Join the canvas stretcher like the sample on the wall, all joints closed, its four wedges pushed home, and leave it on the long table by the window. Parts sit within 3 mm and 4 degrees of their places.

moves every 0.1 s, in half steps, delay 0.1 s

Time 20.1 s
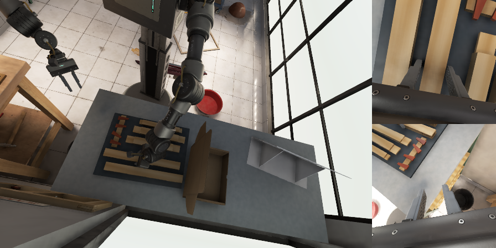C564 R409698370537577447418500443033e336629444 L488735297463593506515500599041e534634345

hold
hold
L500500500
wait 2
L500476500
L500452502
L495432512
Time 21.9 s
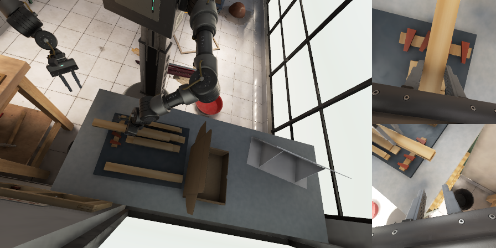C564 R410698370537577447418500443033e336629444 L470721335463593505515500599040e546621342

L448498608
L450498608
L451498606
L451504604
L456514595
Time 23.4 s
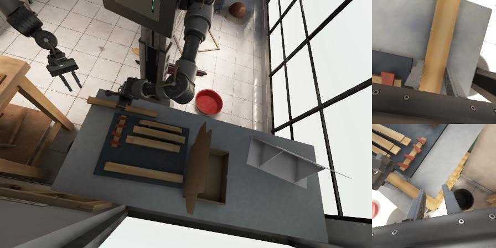C564 R410698370537576447418500443033e336629444 L452737373463593505514500599040e526639348

hold
L500500500
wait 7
L500500500500500500514
hold
hold
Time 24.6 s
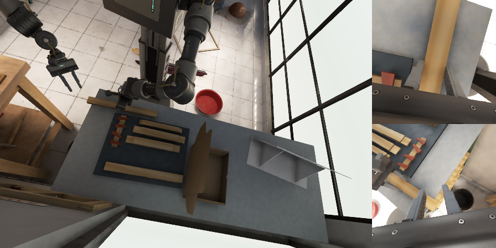C564 R410698370537577447418500443033e336629444 L452737373463593505514500599042e526639347

hold
R504502498500498500500 L500494500
R523510492500486500500 L500476500
R542520484500474500500 L502454500
R554526479500466500500 L504440498
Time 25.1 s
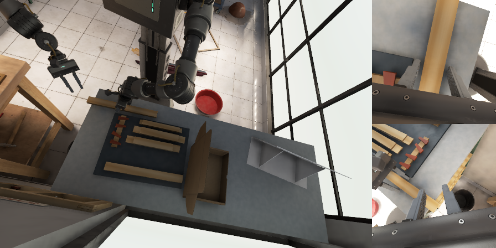C564 R412699369539576449421500439033e336630443 L452735373463593505514500599054e526638347

R560528477500462500500 L512436497500502502460
R560528479500462500500 L537448493502506504460
R560528479500462502500 L563460489503510508460
R560528479500462502500 L588476486505512512460
R560526477500462500500 L602486483505514514469
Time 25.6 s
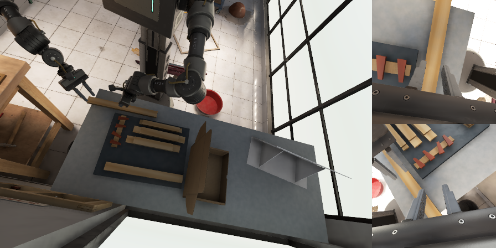C564 R424705364552577462441500419033e345634431 L458723372461592507518500598031e536629343

R558528477500462500500 L608494481505516516500e643490512
R558528479500460500500 L608494481505516516500
R556528481500460500500 L604492481505516514500
R556528481500462500500 L602492483505514514500
R556530481500462500500 L600492483505514514500
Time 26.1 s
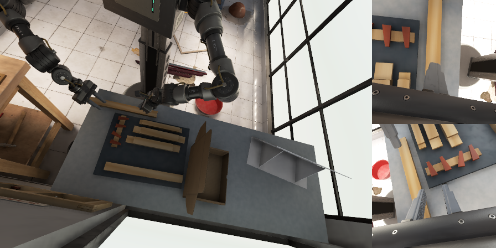C564 R439712359561577481470500404033e358636416 L483720367451586516530499595000e569627347

R556528479500462500500 L594494486503514512500
R554530479500462500500 L573494488503510510500
R548534482500466500500 L549496492501508506500
R531538489500478500500 L525498494502504504500
R515536493500488500500
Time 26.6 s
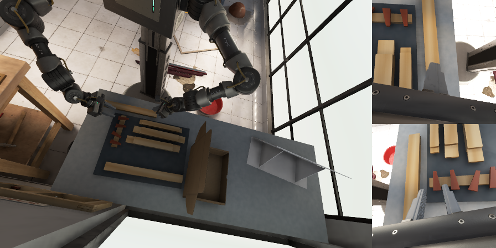C564 R453721354564577503504501400033e378636402 L504719364445580523540501592000e590624356

R502524498
R500510500
hold
hold
R502502500
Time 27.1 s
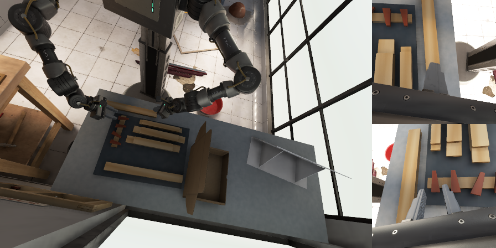C564 R454725353564577505507500400033e385639400 L504719364444580524540500592000e591623356

R506514501
R512528503498502500500
R514536503
R510534501
R508530499
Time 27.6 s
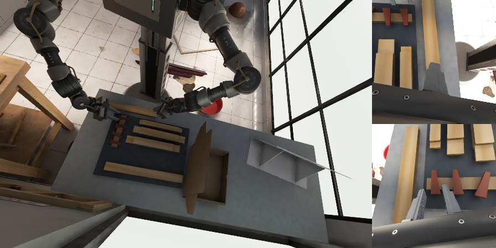C564 R456730353564576504506500400033e387642400 L504719364444580524540500592000e591623356

R506526501
R502516502
hold
hold
R500500500500500500467 L500500502
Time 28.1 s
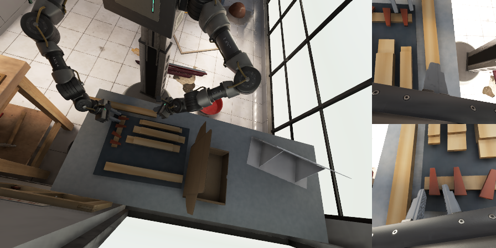C564 R457734354564577504506500400033e390645400 L504719364444580524540500592000e591623356

hold
hold
hold
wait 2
R502474500
R504452502500506500500
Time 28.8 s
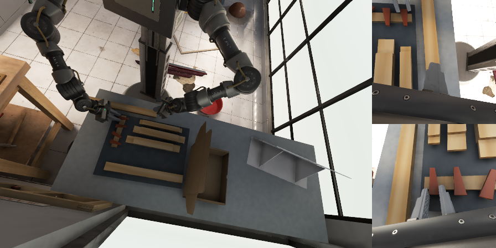C564 R457734354564577504506500400020e390645400 L504719364444580524540500592000e591624356

R510442505500524502500
R515454509500544500500
R523468512500558500500
R525480512500562498500
R529490515500564498500
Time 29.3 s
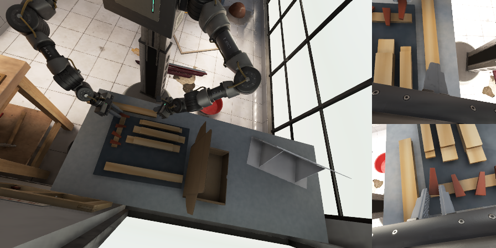C564 R460724355562577488482500402020e378644405 L504719364444580524540500592000e591624356

R529494515500562500500 L498500498
R529496515500562500500 L483500486500502500500
R527494512498562500500 L462500475500504500500
R525496514498562500500 L441502461500506500500e433500464
R523496514500562502500 L428502454500508498500
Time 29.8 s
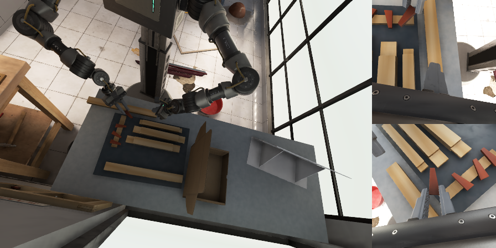C564 R466722358551577461439500421020e376655412 L503719362445580524540500592000e588624354

R525498514500562502500 L420502447500510498500
R525498514500562502500 L418502445500510500500
R525496516500562500500 L426502449500508500500
R525494516498562500500 L432500454498508500500
R521496514498552502500 L449500465
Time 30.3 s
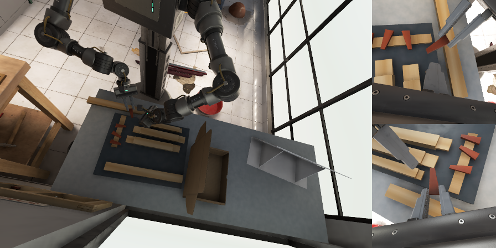C564 R473721362522577440406500466020e390667414 L483719349447580529548500588000e567624346

R515498511500538502500 L464500477500504500500
R507500507500522502500 L481500488500502500500
hold
hold
L500500500
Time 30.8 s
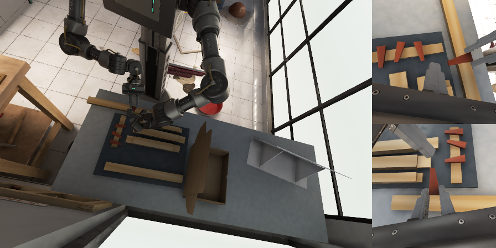C564 R476720364503576436400499494020e404677420 L475719344448580530550500586000e558625344

hold
B496500503
B483500513
B467499526
R505494508 L505494508 B456498539
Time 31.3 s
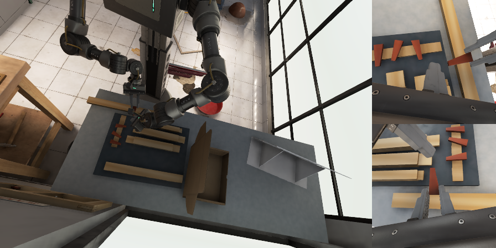C564 R478721367505577436400500493020e405677422 L477720347448580530549499587000e559625347

L511492513 B454498541
B460498533
B474499522
hold
R489508485 L487508485
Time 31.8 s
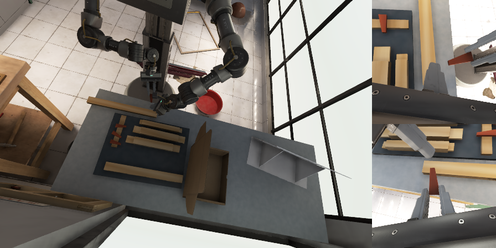C564 R498719388511576436402499482020e419677432 L500718368444580523539501592000e581625376

hold
hold
hold
hold
hold
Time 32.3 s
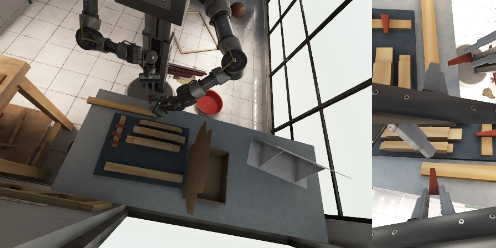C564 R497720386511576436402499482020e418677432 L498719366445580524539500592000e580625375

hold
hold
hold
hold
R509516513500510500500 L485514507
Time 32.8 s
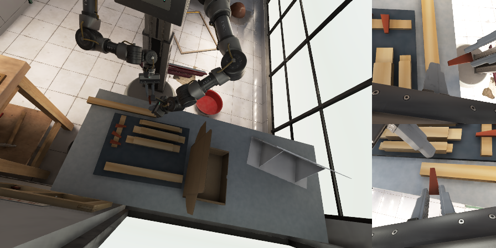C564 R497721385511577437402499482020e418677432 L498720365445580524539500592000e580625375

R515536517500520500500 L471532506
R517546516500520500500 L461546507
R509542507500512500500 L463544507
R504540502 L473536508
R500538498500502498500 L484524505
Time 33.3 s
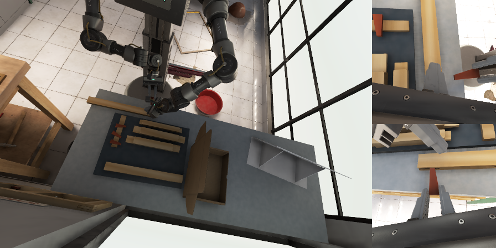C564 R499729388504576436400499493020e424676430 L491728367445580524540500592000e574631375

R499536494 L494520501
R499532490 L498516502
R499520492 L500516500
L500516500
L500522500
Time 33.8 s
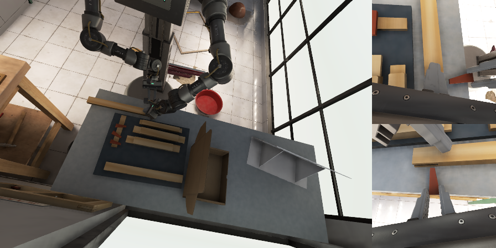C564 R499736386504576436400500494020e425672426 L490732367445580524540500592000e571635375

R498500502 L500524502
L500520502
hold
hold
hold
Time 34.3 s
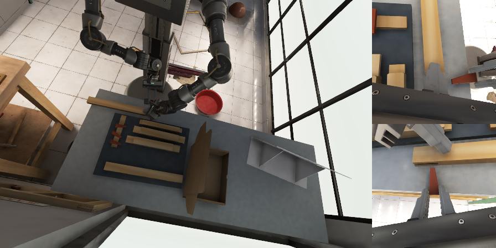C564 R499736387504576435400500493020e425672426 L490733367444579523539501592000e570636376

L500520502500498498500
hold
R498502496
hold
hold
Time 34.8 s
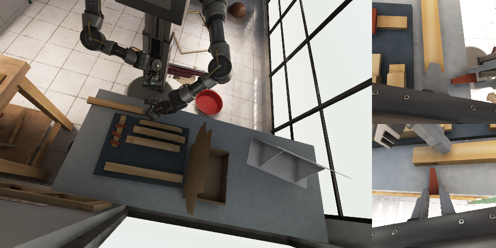C564 R499736387504576435400500494020e425672426 L490733367443579523539501592000e570636376

hold
L500524502
L500528502
hold
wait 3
R499504492
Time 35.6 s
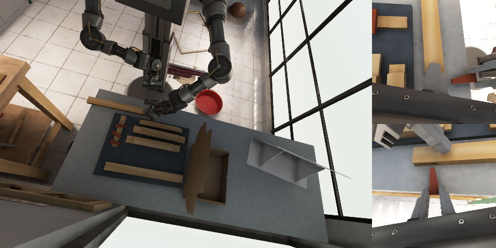C564 R499736387504576435400500494020e425672426 L490733367443579523539501592000e570637376

R497504490
R497506488
R497506488502500500500
R497504486
R497502484
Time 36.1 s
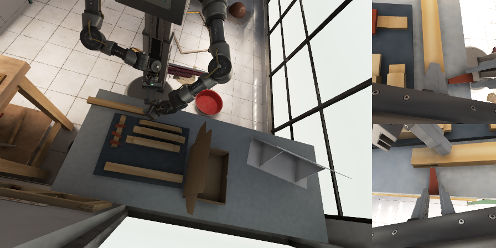C564 R499737385504576436400500494020e425671425 L490733367443579523539501592000e570637376

R495502484
R495502484
R497502484
R496502480
R496502476
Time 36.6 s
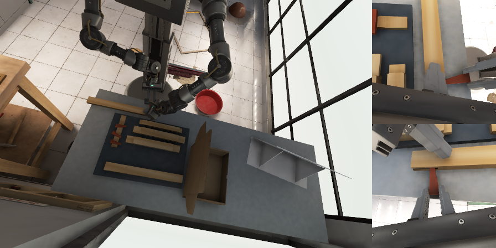C564 R499737384504577436400500493020e425671425 L490733367443579523539501592000e570637376

R495502469
R495502469
R493500469
R498502496500500500500 L498502496500500500500
R498502498498502500500
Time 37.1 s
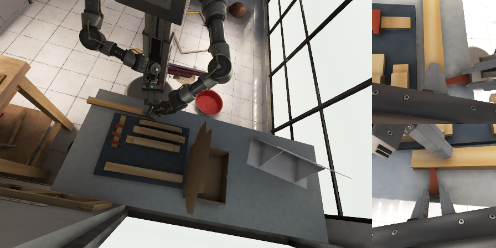C564 R498737382505578437400500493020e425670425 L489733366443579521538503592000e570637376

L499504494
hold
hold
hold
R500500500498500502500 L503492492
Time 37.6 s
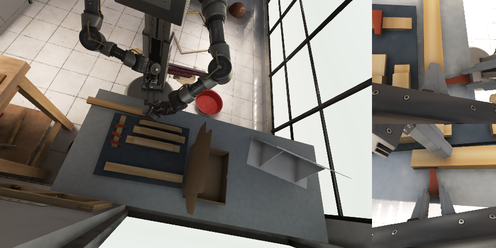C564 R498737382504577437400500494020e425670424 L489733365443579521538503592000e571636376

L506484480
L507482460
L510492451
L508508459
R498500500 L506520474
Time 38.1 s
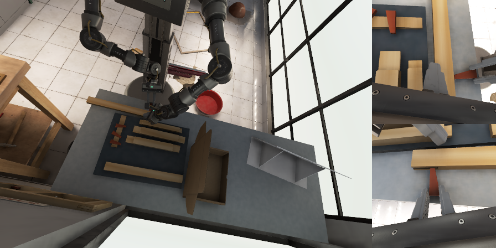C564 R498737382504577436400499494020e426670424 L491731358443579521538503592000e570634375

L503524492
L504522502
L501514508
L501506510
L501500508
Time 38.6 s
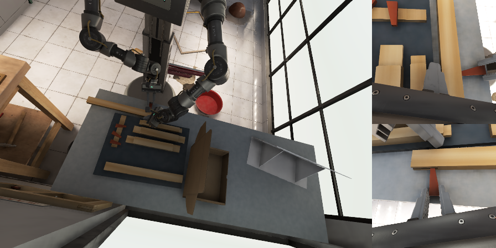C564 R498737381504577436400499494020e425670424 L492735357443579522538502592000e567637375

hold
hold
hold
R502500504508502497500
R504502504515504493500
R502502504512504495500
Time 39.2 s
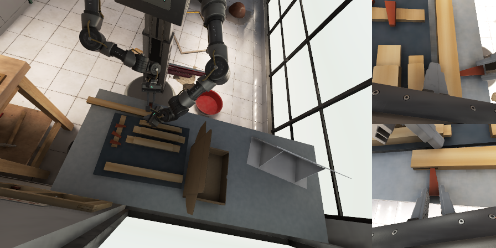C564 R498737382504578437400500494020e425671425 L492735357443579522538502592000e568637376

hold
hold
R500500500500500500500
hold
R500500500496500502500
R500500500490502503500
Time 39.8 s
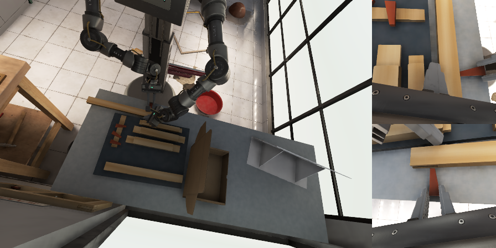C564 R499737382505581441400502496020e425673427 L492735357443579522538502592000e568637376

R498498498490502503500
R499498494
R497500490498500502500
R497500488
R497500488
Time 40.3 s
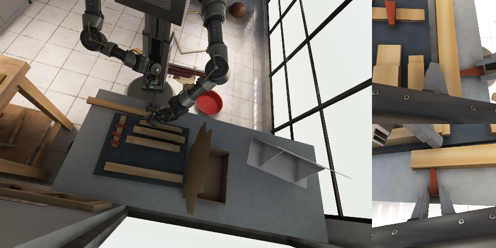C564 R498737381502578437400500496020e426671425 L492735357443579522538502592000e568637376

R499498488
R499498486
R497500486
R497500484
R495500484
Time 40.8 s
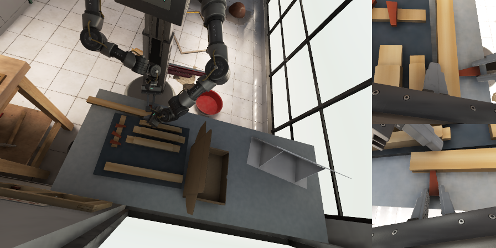C564 R498737378502578437400500496020e426670424 L492735357443579521538503593000e568637376

R495500484
R495500484
R497500488
R497500492
hold
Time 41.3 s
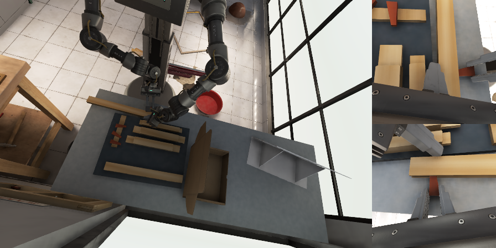C564 R497737375502578437400500496020e427669423 L492735357443579521538503593000e568637376

hold
R498500498
R498500500500500500510
hold
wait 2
R500496500
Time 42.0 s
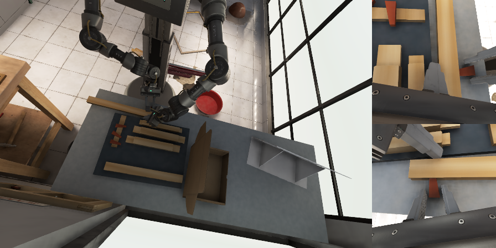C564 R497737375502578437400500496030e426669423 L492735357443579521538503592000e568637376

R502476500
R500454500
R496438498
R491436493500496500503
R474446478498486500500
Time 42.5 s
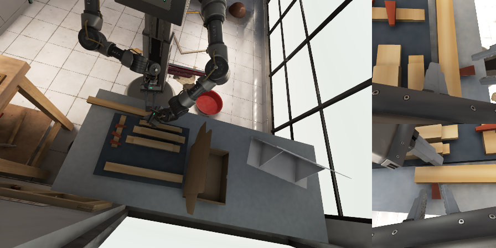C564 R497730375503578437400500496030e425670424 L492735357443579522538502592000e568637376

R455462458498476500500
R439480442498468500500e411440464
R431490436500462500500e402432467 L498496500
R428496433500460500500 L498476500
R428494433500460500500 L498450502
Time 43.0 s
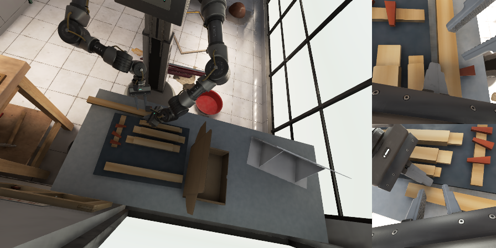C564 R487722365515577438403500476033e409662420 L492735357443579522538502592000e568637376

R429496436500460498500 L490434505500494500500
R427496435500460498500 L477436512502484500500
R427496435498460500500 L456454516502472500500
R427496435498460500500 L442476523502464498500
R429496438500460500500 L433490526502460498500
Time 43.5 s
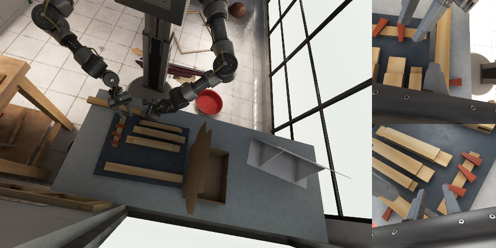C564 R469721349535577447416500445033e392648417 L487723359441579516529502596000e573630375

R429498440500462498500 L433494526502458500500
R433500442500462498500 L433494526500458500500
R440506449500466500500 L435494526500458500500
R461516464500476500500 L435494528500458500500
R479526482 L437494527502458500500
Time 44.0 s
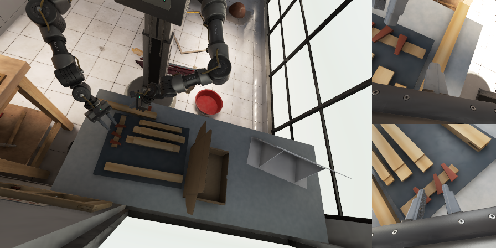C564 R451721333551577461440500420033e393641414 L470720366440580494491501600000e568636375

R494524495 L444496525502464500500
R498510500 L454496520500470500500e450512500
R498500500498500500500 L471498514500482500500
hold
R500500500
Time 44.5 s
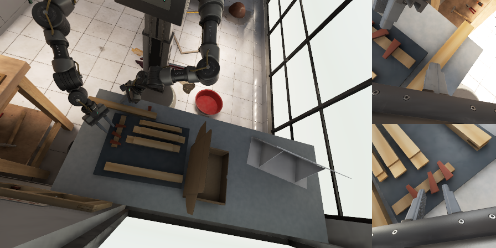C564 R449724332552576462442500419033e397642412 L459720371443580481468500595000e558640375

hold
hold
hold
hold
R500500504
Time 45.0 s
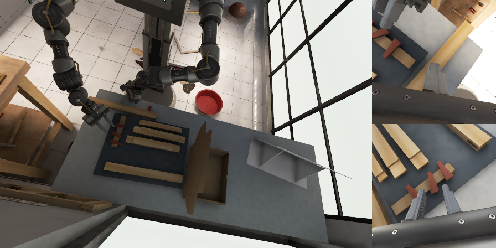C564 R450724332552576462442499419033e397642412 L459720371443580481467499595000e557640375

hold
hold
hold
hold
R506514497
R511528491502498500500
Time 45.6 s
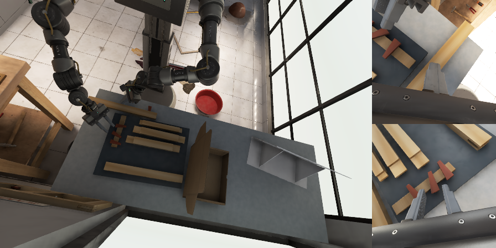C564 R450724332552576462442499419033e396642413 L459720371443580481467500595000e557640375

R513536491
R511532493
R508530497
R504526496
R502518498
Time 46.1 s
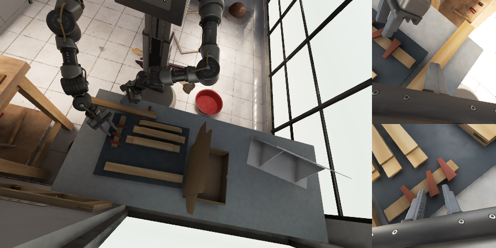C564 R452732331553577463443500418033e406646411 L459720370443580481467499595000e557640375

hold
hold
R500498500500500500467
hold
hold
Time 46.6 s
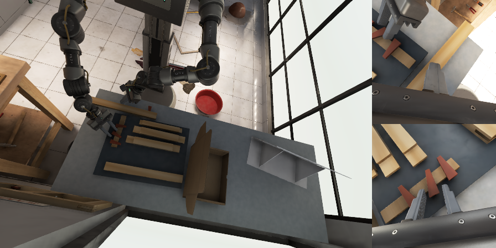C564 R452734330553577463443500418033e410648411 L459720371443580481467499595000e557640375

hold
hold
hold
R500478500
R498456504500504500500
R490444519500512500500
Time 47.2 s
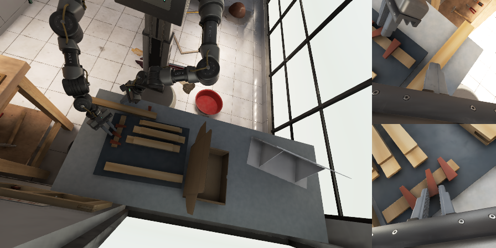C564 R452731330553577463442500418020e409647411 L459720371443580481467499595000e557640375

R484452543500524500500
R474468570500538500500
R468482590500550500500
R465490601500556498500
R465492603500558498500
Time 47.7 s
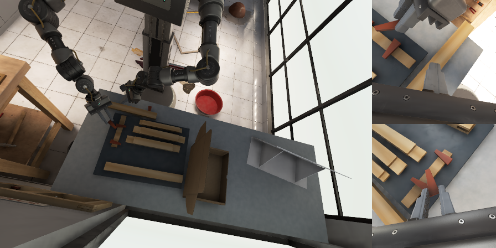C564 R447723342542577452424500435020e382645421 L459720371443580481467499595000e557640375

R465494603500558500500
R463494605500558500500 L500500500
R463494603500558500500
R463496603500558500500
R468498594500552502500
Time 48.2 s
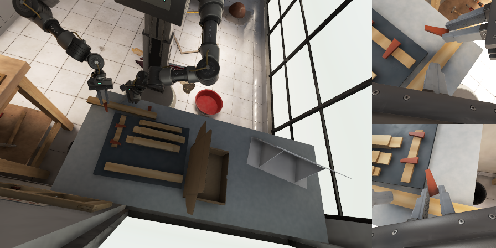C564 R437721369512577437402501483020e368653436 L459720371443580481467499595000e557640375

R473500580500544502500
R478500570500538500500
R483500557500532500500 L494502499
R490500543500524500500e585634590 L484504499500498500500
R487504537500522502500e604642615 L476506500
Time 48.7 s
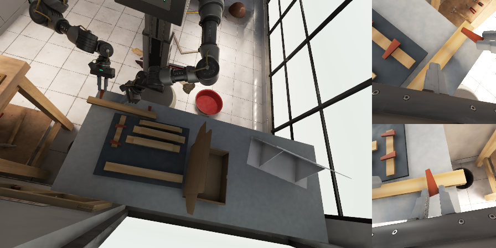C564 R431720386492576436401501514020e371667447 L459720370443580481467499595000e557640375

R483506539502522502500e596618619 L476506498
R482508543502522502500e571578603 L478506498
R486512541502520502500e531536563 L478512498498498500500
R493532536500518502500e474490504 L484536499
R496552526500514500500e440454451 L488554499
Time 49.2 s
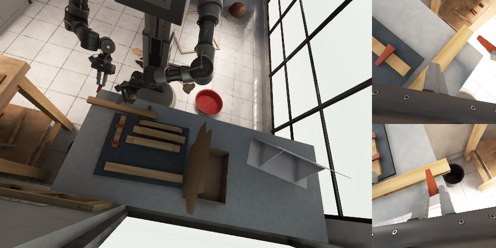C564 R427721396479576439406500533020e389691471 L453722370443580479466500594000e551642376

R495562512e436430410 L496554498
R496560500e453418390 L498540498500500500500
R497550492e474416387 L500528500
R495538490502502500500e490428405 L500522502
R497522494e499456446 L502522502
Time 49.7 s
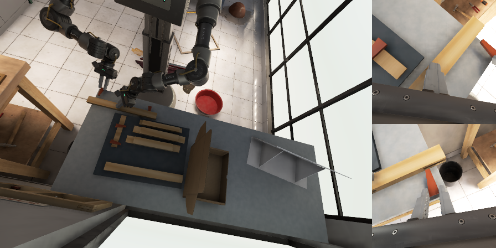C564 R426734397476576439407500537020e377675451 L452733370443580479466500594000e548649379

R498510500e502482480 L502524500
Re500498498
hold
hold
hold
